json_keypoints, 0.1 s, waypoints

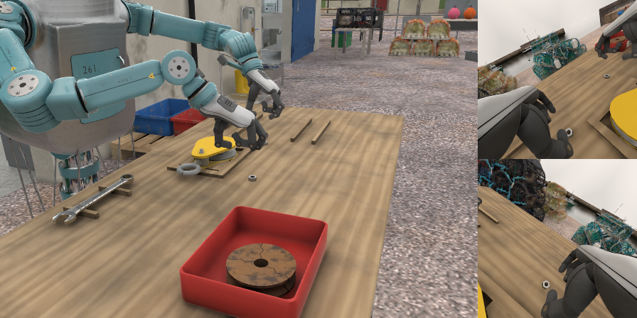R 642 -160 930, -1 24 -97, 100 8 1, 24, tips 16 20 107, 16 75 108, 6 44 75. L 601 84 930, -3 -30 -95, -98 19 -3, 23, tips 17 -22 106, 16 -76 108, 6 -44 74. Base. Camera 970 -929 1243, -37 85 -37, 92 39 -2
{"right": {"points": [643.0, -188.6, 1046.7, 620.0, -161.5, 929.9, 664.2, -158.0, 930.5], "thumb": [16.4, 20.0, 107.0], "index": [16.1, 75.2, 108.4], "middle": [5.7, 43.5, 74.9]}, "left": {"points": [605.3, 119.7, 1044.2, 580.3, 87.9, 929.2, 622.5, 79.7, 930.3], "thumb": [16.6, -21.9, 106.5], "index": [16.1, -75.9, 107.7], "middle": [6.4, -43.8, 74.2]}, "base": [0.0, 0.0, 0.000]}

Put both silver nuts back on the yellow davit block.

{"right": {"points": [667.9, -201.7, 1016.0, 649.9, -172.1, 899.7, 686.7, -168.7, 900.7], "thumb": [16.3, 23.1, 106.4], "index": [17.1, 68.9, 108.0], "middle": [5.9, 43.4, 75.1]}, "left": {"points": [613.9, 128.8, 1010.6, 591.7, 97.7, 895.3, 628.5, 90.4, 896.3], "thumb": [17.0, -23.7, 106.6], "index": [17.0, -68.9, 107.8], "middle": [6.5, -43.9, 73.6]}, "base": [-0.6, 0.2, 0.000]}
